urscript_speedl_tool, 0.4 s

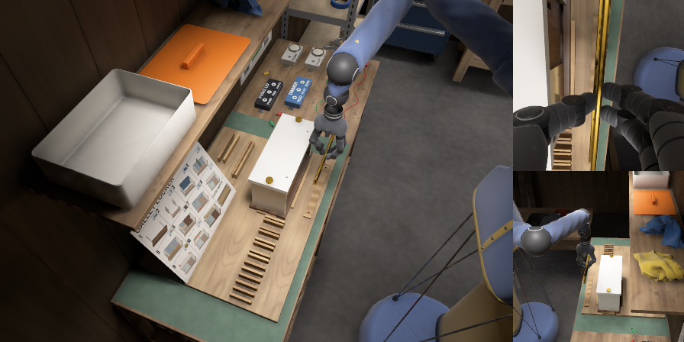R 241 1064 905, 2 100 -1, 93 -2 -37, 2, tips 0 -13 176, 15 12 177, -15 11 178. Base. Camera 1332, -1 79 61, 100 1 0

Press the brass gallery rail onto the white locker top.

speedl(in_tool([0.000, -0.149, -0.017, -0.03, 0.00, 0.02]), a=5)
rq_move(255)
set_thumb([0.000, 0.000, 0.000])
set_index([0.000, 0.000, 0.000])
set_middle([0.000, 0.000, 0.000])
set_base([0.000, 0.000, 0.000])
